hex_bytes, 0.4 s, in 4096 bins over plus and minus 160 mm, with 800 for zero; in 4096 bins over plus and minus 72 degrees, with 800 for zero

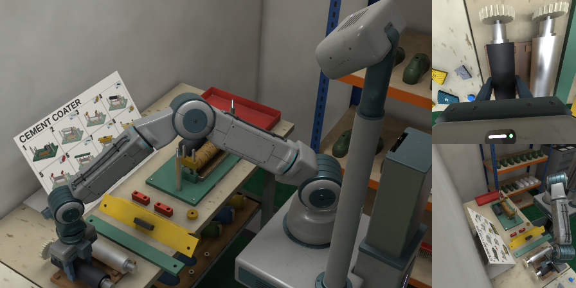R -340 1148 937, 0 100 -1, 55 1 84, 47. Base. Camera 1208, 0 62 78, 100 -1 0

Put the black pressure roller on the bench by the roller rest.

8317F38D9800800800ADC800800800
